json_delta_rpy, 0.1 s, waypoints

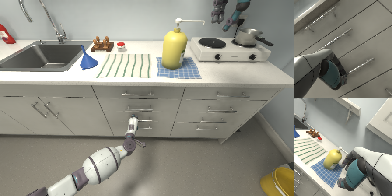R 701 -256 1216, 17 3 -99, 97 16 17, 39, tips 21 28 153, 30 88 155, 6 88 154. L 757 89 523, 75 -3 -67, -67 0 -75, 5, tips 21 -39 153, 27 -65 154, 7 -65 154. Base. Head 0 46. Camera 237 0 1317, 69 0 -72, 0 -100 0

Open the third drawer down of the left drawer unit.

{"right": {"position": {"x": 0.1, "y": 0.6, "z": -0.4}, "rotation": {"roll": 0.1, "pitch": 0.2, "yaw": 0.0}, "thumb": {"thumb_x": -0.1, "thumb_y": -0.3, "thumb_z": 0.0}, "index": {"index_x": 0.0, "index_y": 0.2, "index_z": 0.0}, "middle": {"middle_x": 0.0, "middle_y": 0.7, "middle_z": -0.2}}, "left": {"position": {"x": -9.4, "y": 0.9, "z": 1.1}, "rotation": {"roll": 0.0, "pitch": 0.0, "yaw": 0.1}, "grip": 0.00, "thumb": {"thumb_x": 4.7, "thumb_y": -35.1, "thumb_z": -14.0}, "index": {"index_x": 1.8, "index_y": 20.6, "index_z": -9.8}, "middle": {"middle_x": 0.0, "middle_y": 12.3, "middle_z": -6.3}}, "base": {"forward": -0.2, "left": -0.1, "turn_left": 0.0}, "head": {"pan": 0.1, "tilt": 0.0}}
